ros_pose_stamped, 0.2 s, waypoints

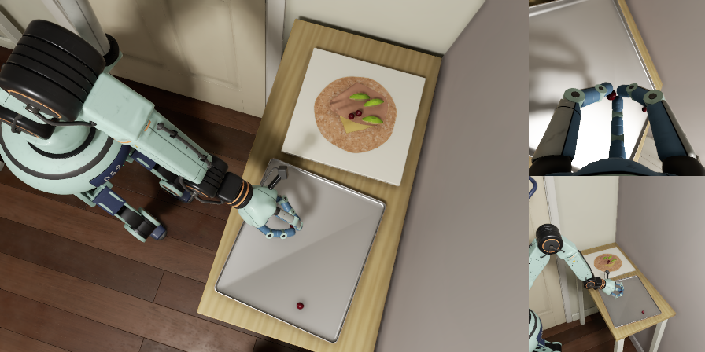R 539 121 63, 77 16 -61, 47 -79 38, 10, tips 0 -16 147, 7 4 145, -12 8 147. Base. Camera 567 -29 1036, -15 20 -97, 82 58 0
pose: {position: {x: 0.5393, y: 0.1214, z: 0.0627}, orientation: {x: 0.842, y: 0.315, z: 0.434, w: 0.065}}
gripper: {position: 0.0100}
thumb: {thumb_x: 0.0000, thumb_y: -0.0156, thumb_z: 0.1471}
index: {index_x: 0.0074, index_y: 0.0042, index_z: 0.1449}
middle: {middle_x: -0.0123, middle_y: 0.0083, middle_z: 0.1468}
base: {forward: 0.0000, left: 0.0000, turn_left: 0.000}

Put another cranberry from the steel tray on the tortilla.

pose: {position: {x: 0.5384, y: 0.1293, z: 0.0654}, orientation: {x: 0.841, y: 0.318, z: 0.433, w: 0.062}}
gripper: {position: 0.0000}
thumb: {thumb_x: 0.0000, thumb_y: -0.0121, thumb_z: 0.1458}
index: {index_x: 0.0083, index_y: 0.0049, index_z: 0.1453}
middle: {middle_x: -0.0098, middle_y: 0.0037, middle_z: 0.1448}
base: {forward: 0.0000, left: 0.0005, turn_left: 0.000}
